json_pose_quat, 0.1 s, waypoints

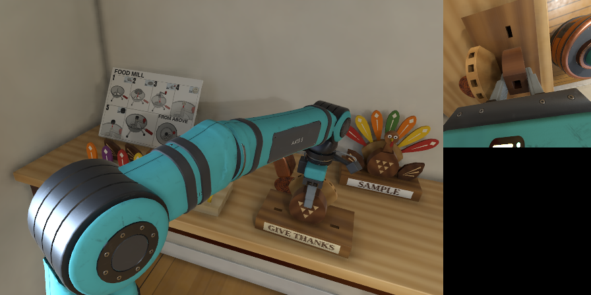R 690 -185 108, 0 0 -100, -100 -7 0, 36. Camera -8 -260 606, 79 39 -48, 46 -89 4
{"arm": {"position": [0.690, -0.185, 0.108], "rotation": [0.001, -0.732, 0.681, 0.001], "gripper": 0.036}}

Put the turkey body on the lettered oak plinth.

{"arm": {"position": [0.690, -0.185, 0.106], "rotation": [0.004, -0.732, 0.681, -0.001], "gripper": 0.051}}
